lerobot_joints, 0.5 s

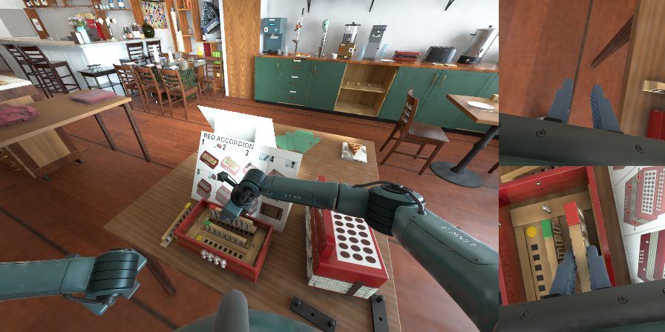R joints 66 17 -87 79 -113 53 1, 520 43 104, 22 42 -88, 88 -47 0, 17. L joints 68 60 -108 134 -143 98 145, 320 303 116, 25 45 -86, 88 -48 1, 26. Torso joints 449. Base. Head -4 38. Camera 115 -6 629, 78 -6 -62, -7 -100 0
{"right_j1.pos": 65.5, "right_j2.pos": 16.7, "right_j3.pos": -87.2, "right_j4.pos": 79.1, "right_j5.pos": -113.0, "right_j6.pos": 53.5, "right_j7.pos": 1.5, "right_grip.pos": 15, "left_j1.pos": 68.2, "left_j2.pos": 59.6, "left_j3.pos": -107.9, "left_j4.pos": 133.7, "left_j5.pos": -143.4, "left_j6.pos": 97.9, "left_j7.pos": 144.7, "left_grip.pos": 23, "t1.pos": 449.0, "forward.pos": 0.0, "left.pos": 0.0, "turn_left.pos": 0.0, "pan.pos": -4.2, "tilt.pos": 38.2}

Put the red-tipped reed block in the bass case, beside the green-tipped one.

{"right_j1.pos": 64.5, "right_j2.pos": 15.5, "right_j3.pos": -87.6, "right_j4.pos": 77.0, "right_j5.pos": -113.5, "right_j6.pos": 52.7, "right_j7.pos": 1.1, "right_grip.pos": 0, "left_j1.pos": 68.1, "left_j2.pos": 59.6, "left_j3.pos": -107.9, "left_j4.pos": 133.7, "left_j5.pos": -143.5, "left_j6.pos": 97.8, "left_j7.pos": 144.7, "left_grip.pos": 23, "t1.pos": 449.0, "forward.pos": 0.0, "left.pos": 0.0, "turn_left.pos": 0.0, "pan.pos": -4.2, "tilt.pos": 38.2}
